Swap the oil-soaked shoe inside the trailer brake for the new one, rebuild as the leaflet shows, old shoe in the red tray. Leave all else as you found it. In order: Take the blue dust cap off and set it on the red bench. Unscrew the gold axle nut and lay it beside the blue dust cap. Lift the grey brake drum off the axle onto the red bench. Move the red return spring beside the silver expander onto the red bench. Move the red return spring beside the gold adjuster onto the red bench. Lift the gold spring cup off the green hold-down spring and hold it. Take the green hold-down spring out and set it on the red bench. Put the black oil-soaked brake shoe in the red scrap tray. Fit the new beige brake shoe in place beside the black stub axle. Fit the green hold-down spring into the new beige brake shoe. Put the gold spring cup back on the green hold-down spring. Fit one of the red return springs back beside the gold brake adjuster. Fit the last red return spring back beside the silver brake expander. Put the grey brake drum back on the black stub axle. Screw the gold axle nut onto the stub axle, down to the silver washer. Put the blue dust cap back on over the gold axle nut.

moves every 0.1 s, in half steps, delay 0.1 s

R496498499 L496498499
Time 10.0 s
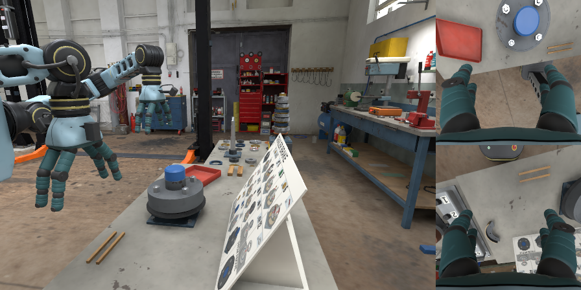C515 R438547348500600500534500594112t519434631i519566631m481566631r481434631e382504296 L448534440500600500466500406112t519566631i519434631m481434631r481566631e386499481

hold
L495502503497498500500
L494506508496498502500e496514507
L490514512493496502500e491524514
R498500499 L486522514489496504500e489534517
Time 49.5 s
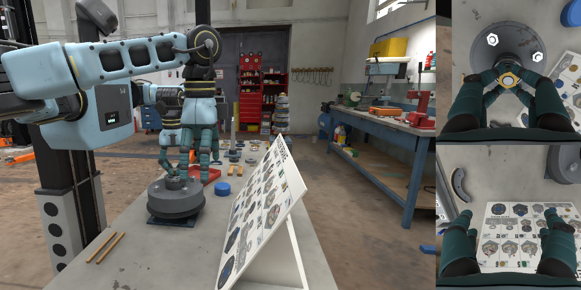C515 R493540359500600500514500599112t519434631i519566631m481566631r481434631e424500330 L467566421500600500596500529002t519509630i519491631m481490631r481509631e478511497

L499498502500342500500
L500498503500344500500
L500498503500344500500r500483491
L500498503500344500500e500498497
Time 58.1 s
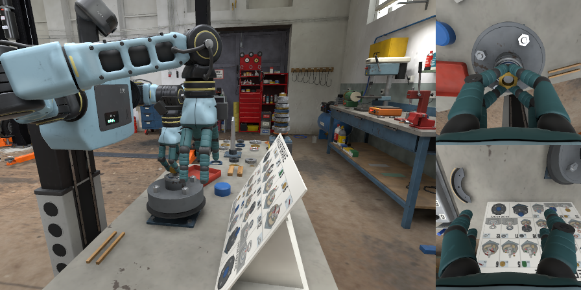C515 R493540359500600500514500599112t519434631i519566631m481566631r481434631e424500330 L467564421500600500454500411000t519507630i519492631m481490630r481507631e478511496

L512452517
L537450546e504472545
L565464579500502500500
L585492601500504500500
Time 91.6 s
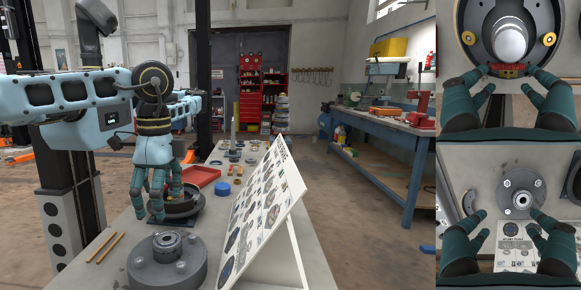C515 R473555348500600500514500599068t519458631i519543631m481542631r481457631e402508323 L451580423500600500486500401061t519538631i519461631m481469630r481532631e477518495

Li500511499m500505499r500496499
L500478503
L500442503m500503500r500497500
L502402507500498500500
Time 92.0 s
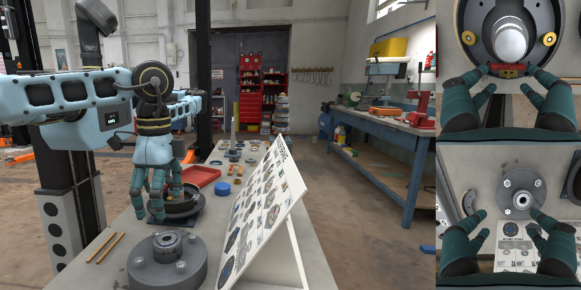C515 R474555348500600500514500599068t519458631i519543631m481542631r481457631e402508323 L451580423500600500486500401060t519538631i519461631m481472630r481529630e477518495

L505372512500492500500i500510499m500499500r500500501
L520366526500476500500t500494499i500509499m500497500r500502500
L539372547500454500500t500496500i500507500m500495501r500505501e507442555
L560398572500430500500i500505500m500495501r500506501e505452579
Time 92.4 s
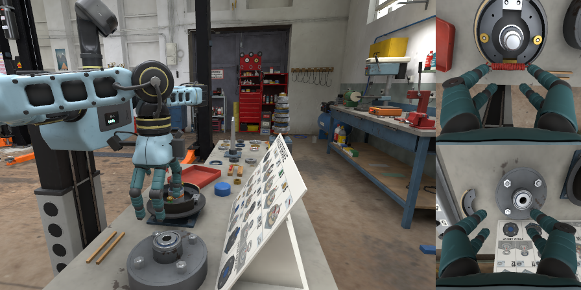C515 R473555348500600500514500599068t519458631i519543631m481542631r481457631e402508323 L453563424500600500490500401060t519538631i519461631m481472630r481528630e478511497

L579430593502410501500i500506500e502464605
L592464609502396501500t500494500i500510500m500502500r500498500
L598490614502388501500t500493499i500511499m500504499r500495499
L600508618502384501500i500512499m500505499
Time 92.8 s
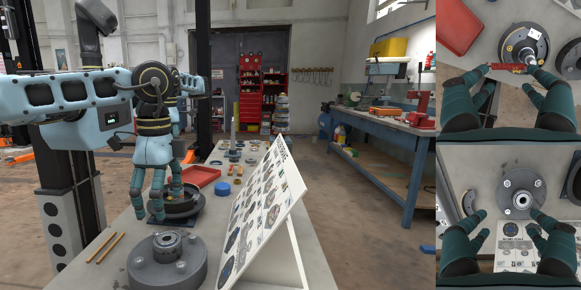C515 R473555348500600500514500599068t519458631i519543631m481542631r481457631e402508323 L463550436500600499531499405060t519538631i519461631m481468631r481533631e479504511

L600522618500384500500
L600530618500384500500i500511499m500501500
L598536617503384500500t500494499i500509499m500498500r500502500e463516602
L598538617503384500500t500496500i500508500m500496501r500504501e460510589
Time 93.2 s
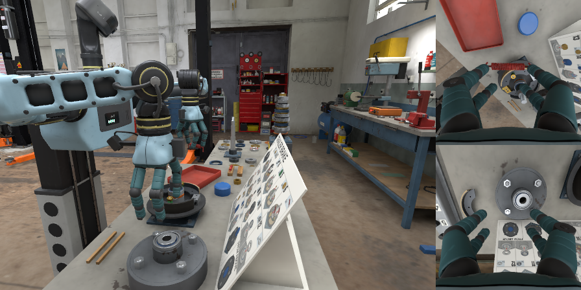C515 R474555348500600500514500599068t519458631i519543631m481542631r481457631e402508323 L479552454500600499580500440060t519538631i519461631m481472630r481528630e475507530

L598542617503386500500t500497500i500506500m500495501r500505501
L598544617501386498500
L597546616501388498500t500495500i500508499m500501500r500500499
L597548616501388498500t500493499i500511499m500504499r500496499
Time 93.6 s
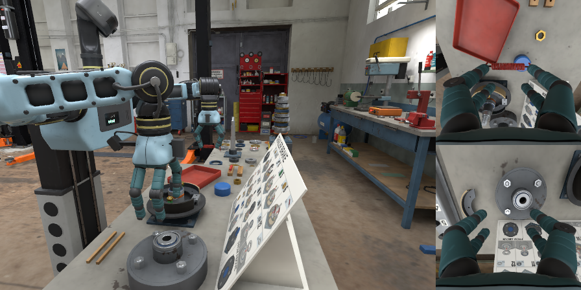C515 R473555348500600500514500599068t519458631i519543631m481542631r481457631e402508323 L494558471500600499600500496060t519538631i519461631m481468631r481532631e469509543

L595550614503388500500m500505499r500495499
L596554613503388500500
L595556611501390498500i500512499e485514519
L595560611501392498500i500510499m500499500r500501500e494512508
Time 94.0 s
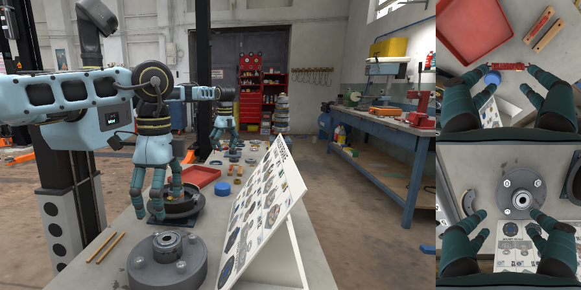C515 R473555348500600500514500599068t519458631i519543631m481542631r481457631e402508323 L510566488499600499585501553060t519538631i519461631m481472630r481528630e465512550

L593564610501392498500t500495500i500509499m500497500r500503500
L584574603501400498500t500496500i500507499m500496500r500504500
L574586589501412498500i500506499m500496500r500504500
L553588567501436498500t500494500i500509499m500499500r500501500
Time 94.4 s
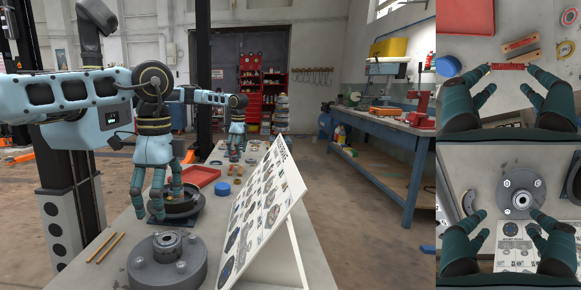C515 R473555348500600500514500599068t519458631i519543631m481542631r481457631e402508323 L524575504499600499543501590060t519538631i519461631m481470630r481530630e464514551

L532580539503460497500t500493500i500511499m500503500r500497500
L515560520
L502536507t500492499
Lr500498500
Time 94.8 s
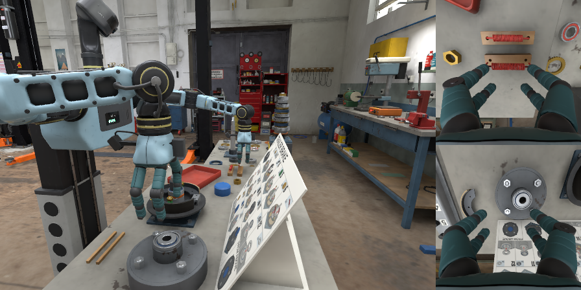C515 R474555348500600500514500599068t519458631i519543631m481542631r481457631e402508323 L531588513499600500515500599060t519538631i519461631m481471630r481530630e465519549

Lt500493499
Li500510499m500499500r500501500
Lt500495500i500508500m500497501r500503501
Lt500496500i500506500m500495501r500505501
Lt500497500
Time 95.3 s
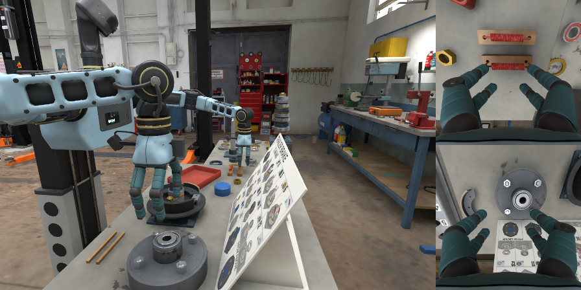C515 R474555348500600500514500599068t519458631i519543631m481542631r481457631e402508323 L532590513500600500515500599060t519538631i519461631m481471630r481529630e465520549

hold
Lt500494499i500510499m500502499r500498499
Li500512499m500505499r500496499
Lt500493500r500495499
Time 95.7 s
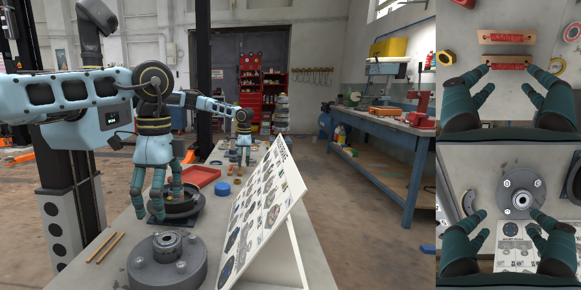C515 R474555348500600500514500599068t519458631i519543631m481542631r481457631e402508323 L532590513500600500515500599060t519538631i519461631m481468631r481532631e465520549

Lt500493500
Lm500501500r500499500
Lt500494499i500510499m500499500r500501500
Lt500495499i500508499m500497500r500503500
Lt500496500i500506500m500495501r500505501
L498498499t500497500
